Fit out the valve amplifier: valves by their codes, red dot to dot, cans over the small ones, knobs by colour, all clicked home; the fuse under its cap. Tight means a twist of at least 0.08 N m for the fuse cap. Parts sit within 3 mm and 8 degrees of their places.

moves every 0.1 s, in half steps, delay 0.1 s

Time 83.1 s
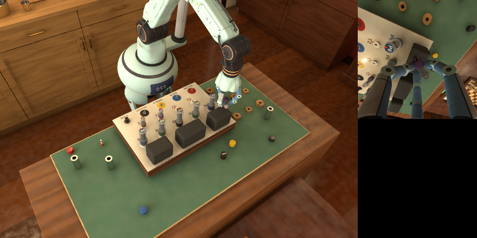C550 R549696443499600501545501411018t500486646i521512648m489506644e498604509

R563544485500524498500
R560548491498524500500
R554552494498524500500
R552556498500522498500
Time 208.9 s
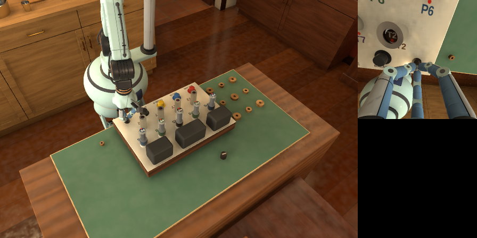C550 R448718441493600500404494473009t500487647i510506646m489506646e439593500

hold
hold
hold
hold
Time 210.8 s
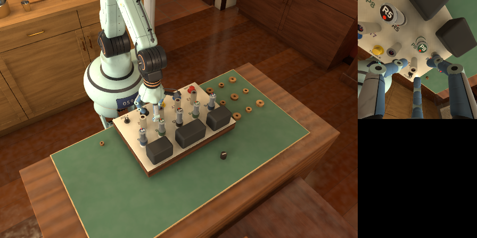C550 R480696427495600500441498419047t500468647i527515646m472516646e445595495

R600496466502452498500
R600502468502452496500
R602508468502452496500
R602514470500452496500
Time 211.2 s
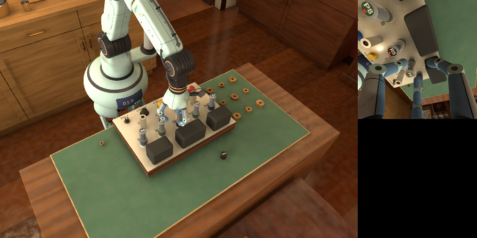C550 R502694420496600501474500403047t500468647i527515646m472516646e455602484

R600518474500454496500
R600522476500454498500
R599528478500452498500
R595538478502452496500
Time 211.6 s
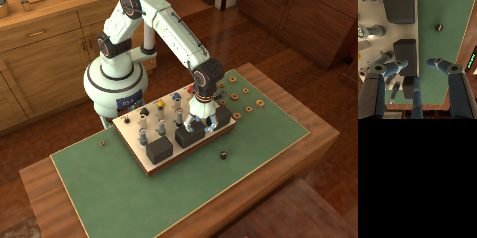C550 R524698414497600500510501401047t500468647i527515646m472516646e469613475

R589550481502452496500
R577568484500452496500
R559582489500454496500
R538584493500458498500
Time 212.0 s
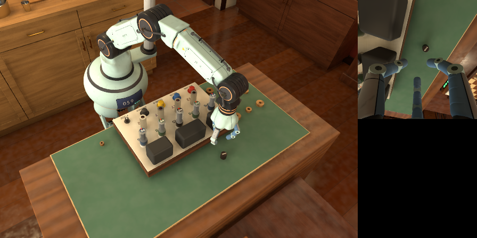C550 R543709410499600501546501411047t500468647i527515646m472516646e483629467

R520576496498464498500
R508560497498478498500
R502538500500492498500
R500518500
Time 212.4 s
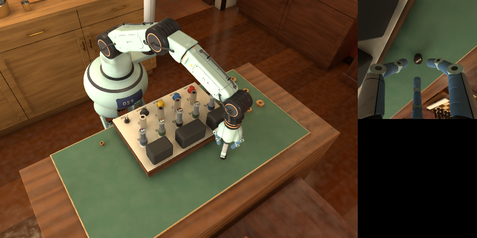C550 R549725408499600500567501426047t500468647i527515646m472516646e488638464

hold
hold
hold
hold
R500522500t500512500i490495500m510495500
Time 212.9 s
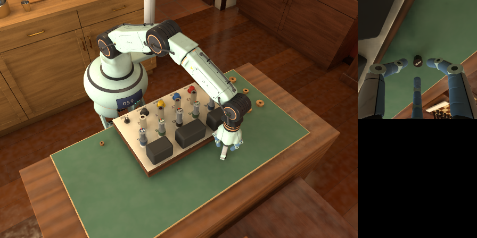C550 R549727408500600500567500426047t500468647i527515646m472516646e488639464

R500542502
R500542502t500512500i490494500m510494500
R500528502m509495500
R500514502t500505500i496497500m504497500
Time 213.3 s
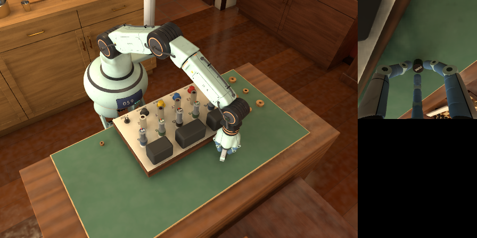C550 R549734409500600500567501426027t500480647i518511646m481511647e489641463

Rt500504498i495497498m504498498
Rt500512494i485492492m513492492
Rt500519489i477486484m523487484
Rt500520488i475485483m524485483
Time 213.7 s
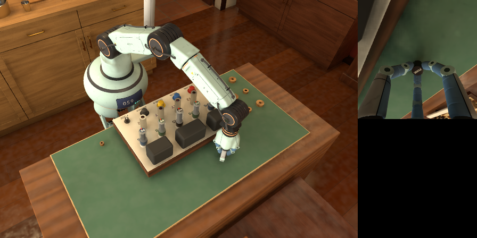C550 R549736409500600500567500426020t500483646i516510646m484510646e490642463

Rt500520489i477485484
hold
R500496500m522485485
R500476500500492498500
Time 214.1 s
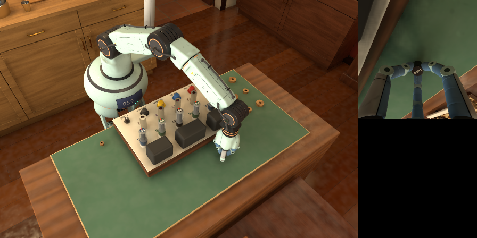C550 R549736409500600500567500426018t500484646i515509645m485509645e490642463

R498450500500482498500
R492422501500468500500
R484402503500456500500
R473396508500452500500
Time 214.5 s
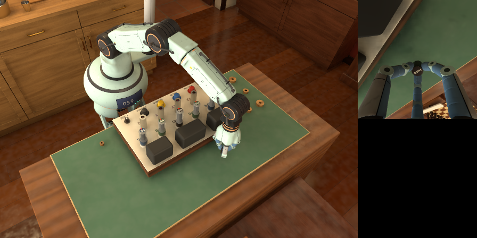C550 R549726409501600500577500436018t500484646i515509645m485509645e487637465

R457402514500452500500
R437420521500452502500
R422434524500452502500
R410450527500452500500
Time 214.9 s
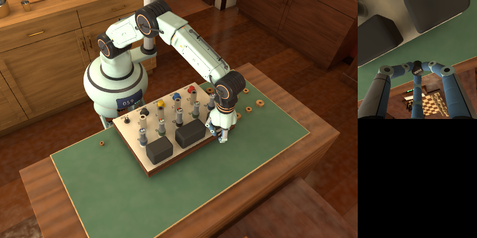C550 R539705412501600500595499468018t500484646i515510645m485509645e478622471

R402462530500452500500
R398472532500452502500
R398476532500450502500i478484485
R396482532500450502500
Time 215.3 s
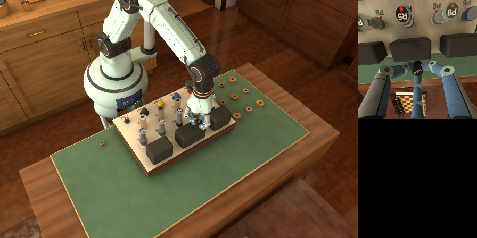C550 R518696419501600499600499504018t500484646i515510645m485509645e463607480

R396488532500452502500
R394494533500452502500
R392498533500450502500
R394504533500450502500
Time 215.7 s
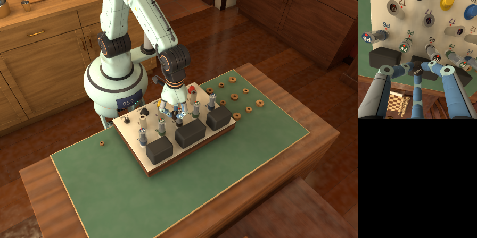C550 R496693426501600499591499541018t500483646i515509645m485509645e449597492

R396510532500452502500
R396518532500452502500
R398522532500450502500
R398530530500450502500
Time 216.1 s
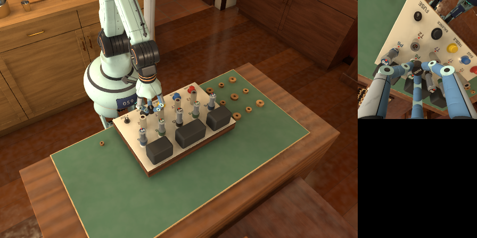C550 R473695433501600499570500571018t500483646i515509645m485509645e440593503

R406540528500452502500
R424550524500456502500
R443556517500462502500i478483484m521484485
R467550509500476502500
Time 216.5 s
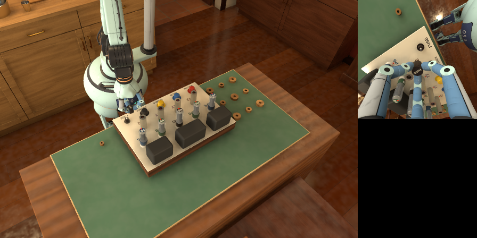C550 R453704440502600500541500591018t500483646i515509645m485509645e437592509

R488536503500490502500
R496518502
hold
R500500500
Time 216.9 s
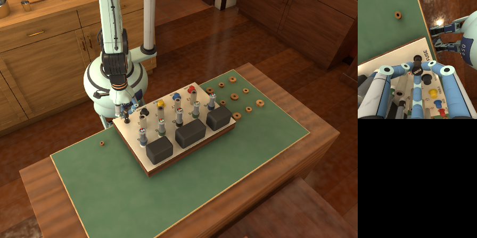C550 R448712441501600500530500595018t500483646i515509645m485509645e437592505

hold
hold
hold
hold
R502510500t500518491i481484487m519486488
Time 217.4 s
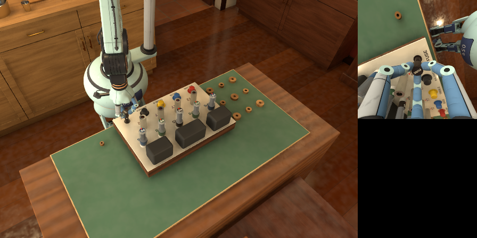C550 R448712441501600500530500595018t500483646i515509645m485509645e437592505

R502520502t500516492i483485489m517487489
R502520502t500515492i485486490m515488490
R500514500t500515492i486487490m514488491
R500512500t500514493i486488491m513489492
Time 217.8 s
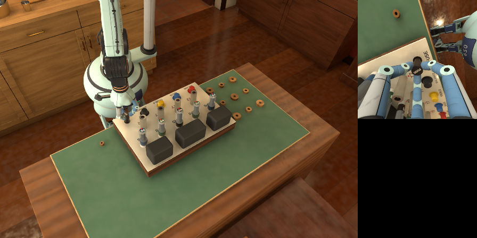C550 R448716441500600500530500595019t500482646i516508645m485508645e438593503

R500512500i487489492m512490493
R500510500t500514493
R500506500498504500500m512490493
R500504498498528500500t500513494
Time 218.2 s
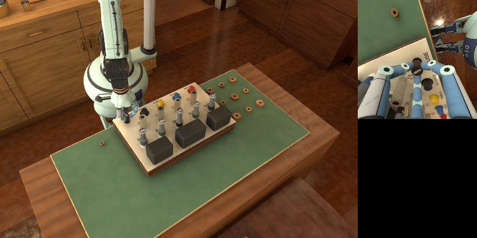C550 R448718441500600500530500595019t500482646i515508645m485509646e438593501

R500502498500556500500i488489493
R500502498502582500500m511489493
R500502498500600500500
R500502498500606500500
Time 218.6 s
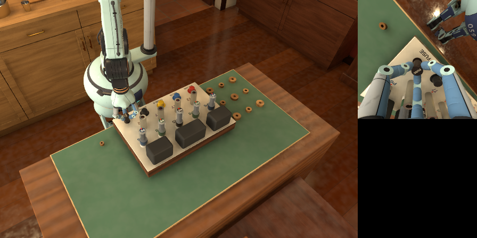C550 R448718441500600500570500571019t500482646i516508645m485509646e438593501

R500504498500610498500
R498504498500610498500
R498502500500610500500
R498504500500612500500
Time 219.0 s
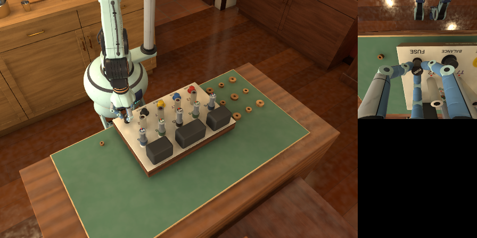C550 R448718441500600499600500497019t500482646i516508646m485509646e438593501

R498504500500610500500
R498502500500610500500
R500504500500610498500
R500504500500608498500
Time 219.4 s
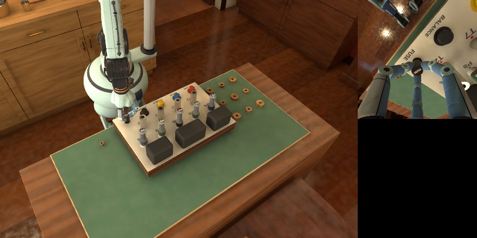C550 R448718441500600499566499425019t500482646i516508646m485509645e438593501

R498502500500608500500
R500504500500610500500
R500504500500612500500
R500502500500610500500
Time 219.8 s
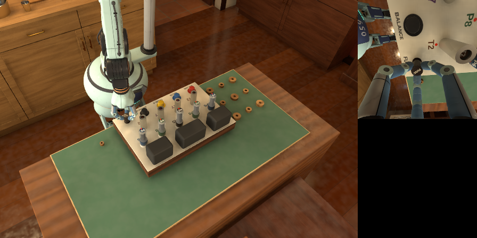C550 R448718441499600499490499401019t500482646i516508645m485508645e438593501

R500504502500610500500
R500504502500610500500
R500504500500608500500i488491493m510489494
R500504500500610500500
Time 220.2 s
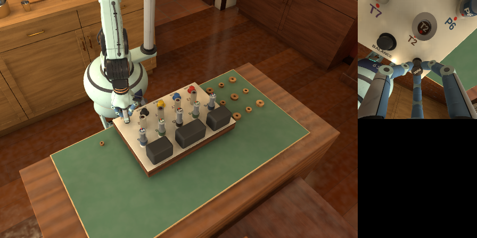C550 R448718441499600500420499440019t500482646i516508645m485508646e438593501

R500504500498608500500
R500504500498610500500
R502504500500612500500
R502504500500608500500
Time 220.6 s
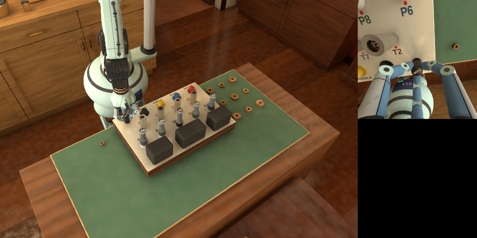C550 R448718441500600500402500518019t500482646i515508645m484508646e438593501

R502504500500608500500
R502504500500610500500
R500504500500604500500
R500504498500562500500
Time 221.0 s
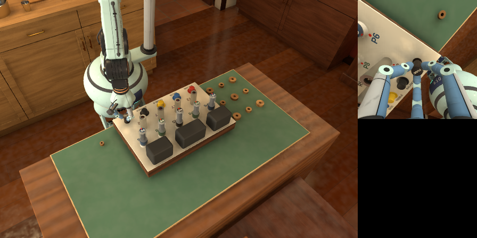C550 R448718441500600500445500583019t500482646i515509645m484508646e438593501

R502504498500524500500
hold
hold
Rt500510495i492492495m508492495
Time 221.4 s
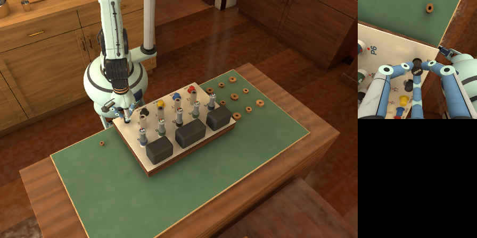C550 R448718441500600500462500592020t500482646i516509645m484509646e438593501

Rt500503499i497497499m503497499
Rt500499500i501500500m499500500
Rt500497500i503501500m497501500
Rt500496500i503501500m497501500
R500502500
hold
Rt500499500m499501500
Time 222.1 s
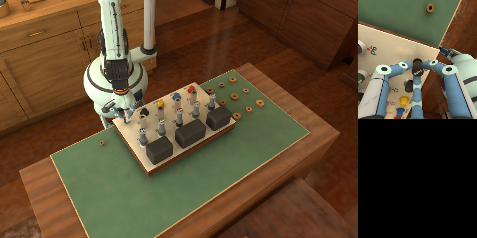C550 R448718441500600500462500592027t500478646i519511646m481510646e439593500

R500500500500496500500t500499500i501501500m499501500
R500500500500474500500
R500498500500446500500t500499501i502501501
R500498500498418500500m499501501
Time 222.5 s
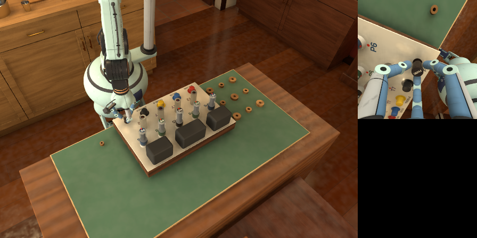C550 R448718441500600500449500586030t500477646i519511646m480511646e439593500

R500500500498398500500m499501500
R500500500500388500500
R500500500500388502500
R500500500500388502500
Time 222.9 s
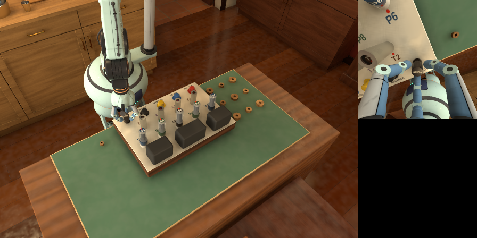C550 R448718441500600499403500526032t500476647i521512647m479512646e438593501

R500500500502388500500
R500500500502386500500
R500500500500388500500
R500500500500386500500
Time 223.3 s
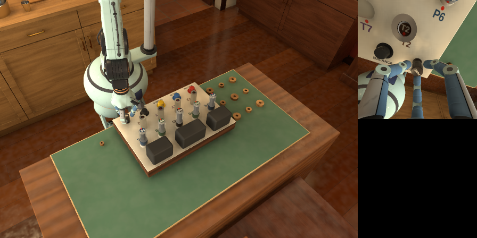C550 R448718441500600500417499444032t500476647i521512647m479512646e439593501

R500500500500388500500
R500500500500386500500
R500500500500388500500
R500500500500388500500
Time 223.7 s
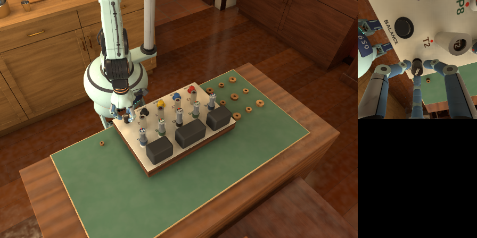C550 R448718441500600499488499401032t500476647i521512647m479512646e438593501

R500500500500388502500
R500500500500390502500
R500500500500388500500
R498500500500388500500
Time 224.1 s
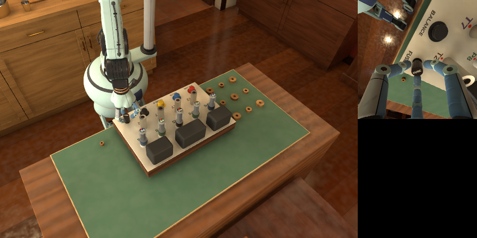C550 R448718441500600499566499425032t500476647i521512647m479512646e438593501

R498500500500386502500
R500500500500388502500
R500502500500388500500
R500500500500388500500
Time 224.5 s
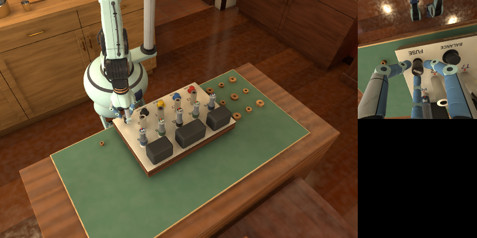C550 R448718441500600499600500501032t500476647i521512647m479512646e438593501

R500500500500386502500
R500500500500388502500
R500500500500388500500
R500500500500386500500
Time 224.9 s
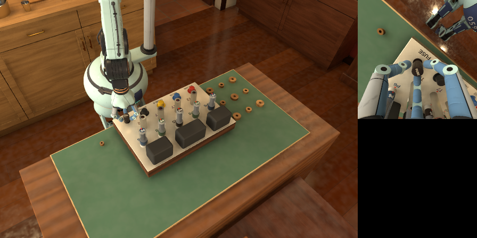C550 R448718441500600499564501576032t500476647i521512647m479512646e438593501

R500500500500396500500
R502500500500434500500
R500500500500478500500
R500500500
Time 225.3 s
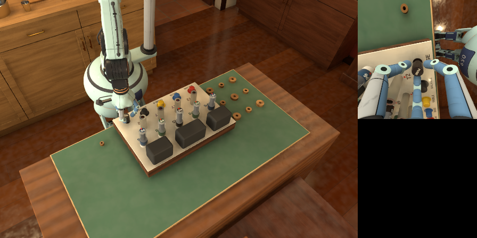C550 R448718441500600499509501600032t500476647i521512647m479512646e438593501

hold
Rt500506500i495498500m504498501
hold
Rt500506500i495497500m504498500
Rt500501500i496497500m506497500
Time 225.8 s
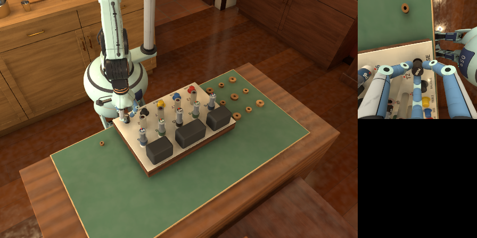C550 R448718441500600499509501600024t500481647i517510647m482510647e438593501

Rt500505498i495497498m505497498
R500502500t500508496i492495495m508495495
Rt500511495i488493493m511494493
hold
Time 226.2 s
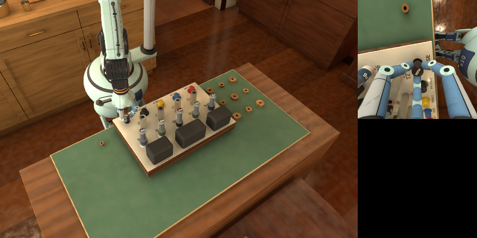C550 R448718441500600499509501600020t500482647i516509646m484509646e438593501

R500500500500504500500t500509496m510494495
R500498500500528500500
R500498500500554500500
R500500500500582500500
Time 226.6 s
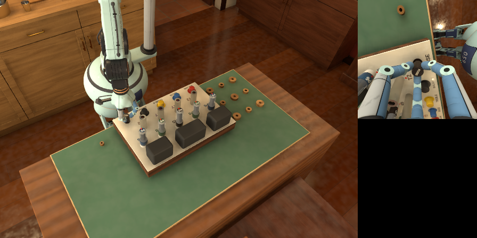C550 R448718441500600499523501597020t500483647i516509646m484509646e438593501

R500500500500604500500
R500500500500612500500t500510495i487494493m511493494
R500500500500610500500t500512495i486493493m513491493
R500500500500612500500t500513494i484492491m514490492
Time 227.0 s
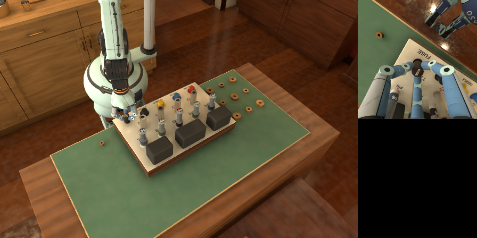C550 R448718441500600499584501554020t500483646i516509646m484509646e438593501

R500500500500614500500
R500500500500614498500t500512494
R502498500500614498500
R500498498500614500500
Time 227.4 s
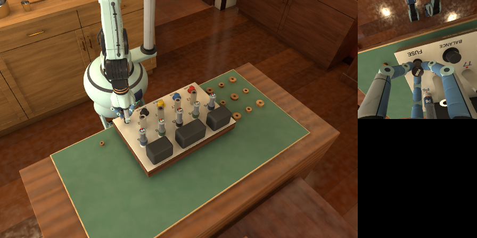C550 R448718441500600499596500472019t500483646i516509646m484509646e438593501

R500500498500614500500
R500500498500614500500
R500500498500612500500
R500500498500614500500
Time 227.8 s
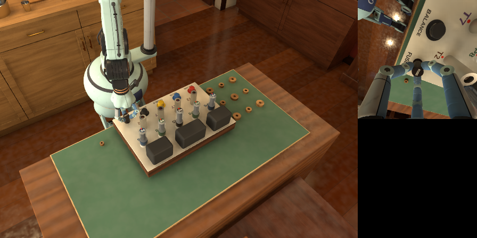C550 R448719441500600500542500409019t500483646i516508646m485509646e439593500

R500500498498612498500
R500500500498612500500
R500500500500614500500
R500500498500612498500
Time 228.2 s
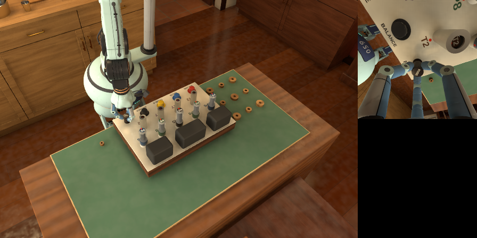C550 R448719441499600499459499409019t500483646i516508646m484509646e439593501

R498498498500614500500
R500500500500614500500
R500500500498610500500t500513494i484494492
R498498500498612500500
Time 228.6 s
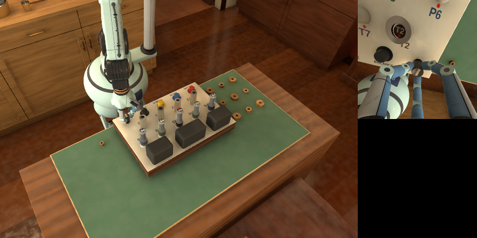C550 R449719441500600500404500471019t500483646i515509646m484509646e439593500

R500500500500614500500
R500500500500610500500
R498500500500612500500
R498500500500612500500
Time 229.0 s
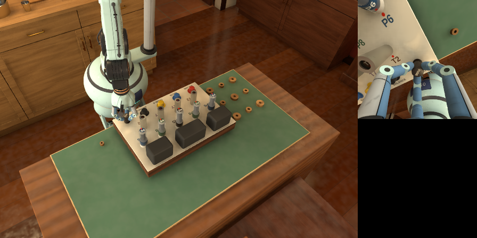C550 R448719441500600500415500553019t500483646i515509646m484509646e439593500

R500500500500606500500
R500500500500564500500
hold
Rt500510495i487494493m512492493
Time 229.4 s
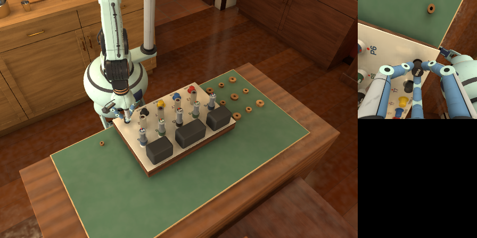C550 R448719441500600500461500592019t500483646i515509646m484509646e439593500

R500500500500500500500t500508496i489495495m509493495
Rt500506497i492496496m507495496
Rt500502499i497499499m503498499
Rt500499500i501501500m500501500
Rt500497500i503502500m498501500
Rt500496500i503502500m497502500
hold
Rt500497500
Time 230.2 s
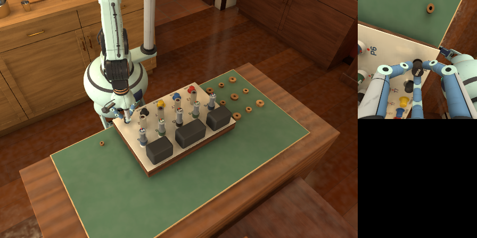C550 R448719441500600500461500592026t500480646i518511646m482510646e439593500

Ri501501500m499501500
R500500500500496500500i501500500
R500498500500472500500t500499500i501500500
R500498500500444500500m499500500
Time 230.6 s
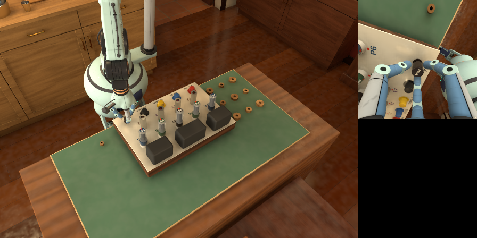C550 R448719441500600500458500591030t500477646i520512646m480512646e439593500

R500500500500418500500
R500500502500400500500
R500500502500388500500
R500500500500386500500
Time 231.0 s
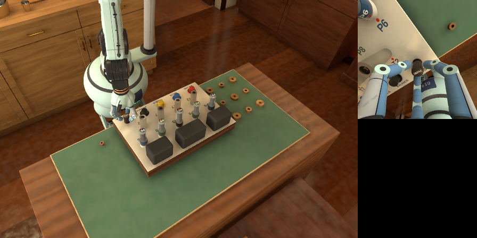C550 R448718441500600500411500546031t500476646i520512646m479512646e439593500

R500500500500386500500
R500500500500388500500
R500500500500388500500
R500500500500388500500
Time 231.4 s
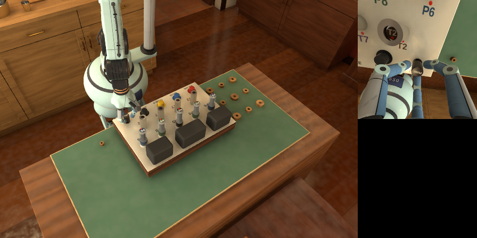C550 R448719441500600499407500462031t500476646i520512646m479512646e439593500

R500500500500388500500
R500500500500388500500
R500500500500388500500
R500500500500388500500
